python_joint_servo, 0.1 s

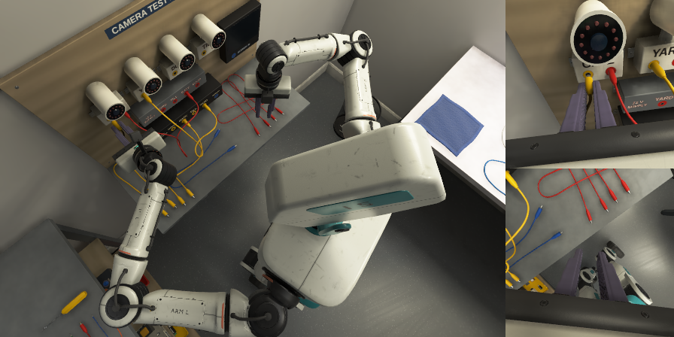R joints 106 56 -79 116 110 -108 -60, 370 -241 242, 0 0 -100, -83 -56 0, 26. L joints 91 34 -85 103 29 -63 -108, 680 83 286, 92 -18 -36, -19 -98 -1, 12. Torso joints 343. Base. Camera 149 198 1038, 16 -30 -94, -82 -57 4
right.servo_j([1.855, 0.981, -1.379, 2.030, 1.920, -1.879, -1.048])
right.gripper.move(0.026)
left.servo_j([1.583, 0.601, -1.485, 1.801, 0.503, -1.092, -1.892])
left.gripper.move(0.012)
torso.move(0.343)
base.move(0.000, 0.000, 0.000)

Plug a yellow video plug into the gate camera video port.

left.servo_j([1.594, 0.584, -1.483, 1.759, 0.545, -1.081, -1.923])
left.gripper.move(0.000)
